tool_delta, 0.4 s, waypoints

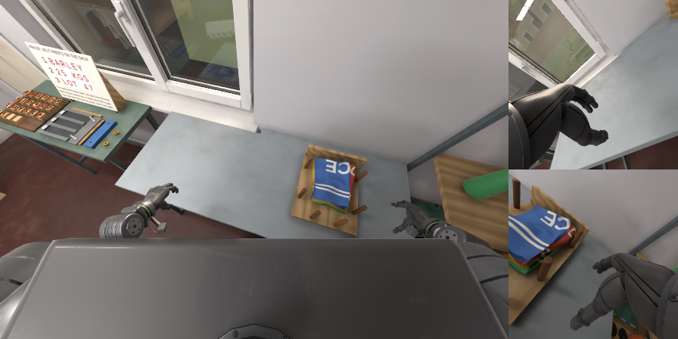R 507 618 135, -8 100 4, 36 -1 93, 81, tips 13 -11 103, 20 89 104, 5 90 105, -8 34 55, -18 33 50. L -300 598 200, 3 98 20, -14 20 -97, 40, tips 12 -13 104, 20 -66 105, 5 -66 105, -8 -34 55, -18 -33 50. Base. Head 0 62. Camera 760, 0 88 47, 100 0 0

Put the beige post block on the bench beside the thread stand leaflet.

R471368496502491495500t500500500i500500500m500500500r500500500l500500499 L500500500t501500500i500500500m500500500r500500500l501500500 B500500500
